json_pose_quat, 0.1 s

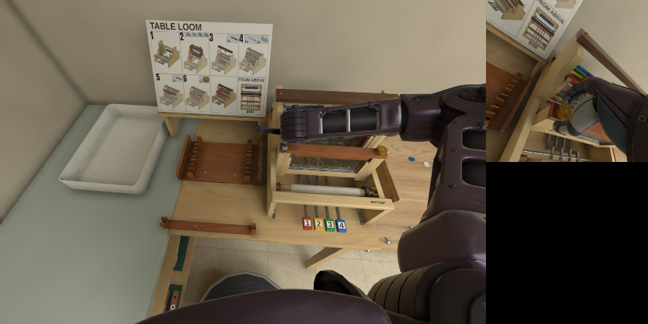R 493 -213 996, 1 0 -100, 86 -50 0, 41, tips 13 13 104, 20 66 105, 5 68 105, -9 34 54, -18 33 48. Base. Head -10 56. Camera 121 -15 1488, 55 -9 -83, -17 -99 0
{"arm": {"position": [0.493, -0.213, 0.996], "rotation": [0.000, 0.867, 0.498, 0.004], "gripper": 0.041, "thumb": [0.013, 0.013, 0.104], "index": [0.020, 0.066, 0.105], "middle": [0.005, 0.068, 0.105], "ring": [-0.009, 0.034, 0.054], "little": [-0.018, 0.033, 0.048]}, "base": [0.000, 0.000, 0.000], "head": [-0.172, 0.975]}

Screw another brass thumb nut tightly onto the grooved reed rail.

{"arm": {"rotation": [0.000, 0.867, 0.499, 0.004], "gripper": 0.039, "thumb": [0.013, 0.014, 0.104], "index": [0.020, 0.065, 0.105], "middle": [0.005, 0.066, 0.105], "ring": [-0.009, 0.034, 0.055], "little": [-0.018, 0.033, 0.049]}}
